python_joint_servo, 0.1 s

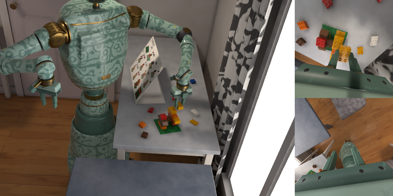R joints -10 77 23 133 133 -131 -41, 303 -399 310, 0 0 -100, -81 -59 0, 45. L joints 77 48 -94 91 103 -87 56, 483 278 143, -1 1 -100, 27 96 0, 30. Torso joints 375. Base. Camera 1481 -813 1265, -61 52 -60, 60 79 7
right.servo_j([-0.166, 1.346, 0.396, 2.315, 2.328, -2.286, -0.708])
right.gripper.move(0.045)
left.servo_j([1.351, 0.831, -1.646, 1.586, 1.796, -1.526, 0.974])
left.gripper.move(0.030)
torso.move(0.375)
base.move(0.000, 0.000, 0.000)

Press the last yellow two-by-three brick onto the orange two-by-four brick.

right.servo_j([-0.167, 1.346, 0.397, 2.317, 2.329, -2.286, -0.706])
left.servo_j([1.340, 0.718, -1.634, 1.486, 1.789, -1.524, 0.925])
left.gripper.move(0.021)
